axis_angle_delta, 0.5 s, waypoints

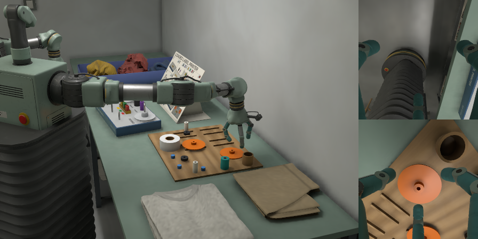R 476 -700 85, 9 -11 -99, -83 54 -14, 74, tips 0 -45 146, 39 23 147, -39 23 146. L 562 313 165, 0 0 -100, 96 -26 0, 120, tips 0 68 147, 59 -34 146, -59 -34 147. Base. Camera -1089 -1115 866, 84 37 -40, 41 -91 0

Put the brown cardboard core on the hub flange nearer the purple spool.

right position: 0.1 0.1 0.0; rotation: -0.94 0.29 0.17 0.2; gripper: 7.4; thumb: 0.0 0.0 0.0; index: 0.0 0.0 0.0; middle: 0.0 0.0 0.0
left position: 0.1 0.1 -0.1; gripper: 12.0; thumb: 0.0 0.0 0.0; index: 0.0 0.0 0.0; middle: 0.0 0.0 0.0
base: -5.0 -5.0 -0.1
